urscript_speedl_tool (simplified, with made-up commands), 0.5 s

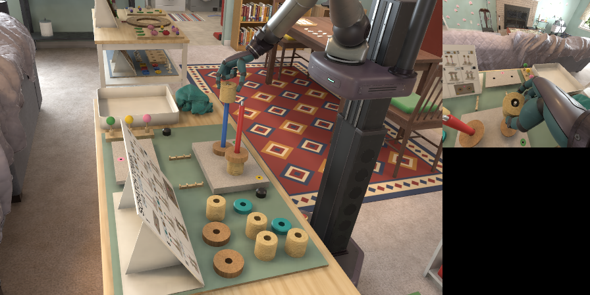R 62 473 1207, -11 88 -45, -97 0 24, 35, tips 15 13 124, 15 80 125, 6 45 63, -10 42 56, -22 42 51. Base. Camera 773, 4 51 86, 100 -8 0

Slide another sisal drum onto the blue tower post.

speedl(in_tool([-0.094, 0.000, 0.175, 0.00, 0.00, 0.00]), a=5)
rq_move(203)
set_thumb([0.000, 0.000, 0.000])
set_index([0.000, 0.000, 0.000])
set_middle([0.000, 0.000, 0.000])
set_ring([0.000, 0.000, 0.000])
set_little([0.000, 0.000, 0.000])
set_base([0.000, 0.000, 0.000])
